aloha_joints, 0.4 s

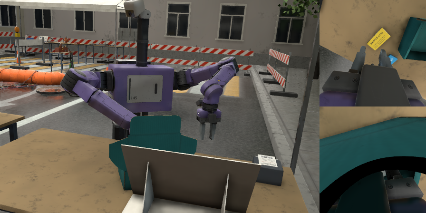R joints 103 32 54 96 -60 -71 86, 506 -145 804, -1 0 -100, -15 -99 0, 52. L joints 120 36 58 96 -40 -90 67, 526 163 959, 0 0 -100, -17 -99 0, 36. Torso joints 715. Base. Camera 1536 -476 1388, -90 36 -25, 36 93 6
[2.089, 0.625, 1.014, 1.668, -0.704, -1.572, 1.170, 0.38, 1.805, 0.552, 0.939, 1.671, -1.046, -1.243, 1.497, 0.55, 0.715, 0.000, 0.000, 0.000]

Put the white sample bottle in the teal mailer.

[2.087, 0.625, 1.014, 1.668, -0.705, -1.570, 1.170, 0.38, 1.790, 0.554, 0.937, 1.672, -1.074, -1.224, 1.500, 0.71, 0.715, 0.000, 0.000, 0.000]
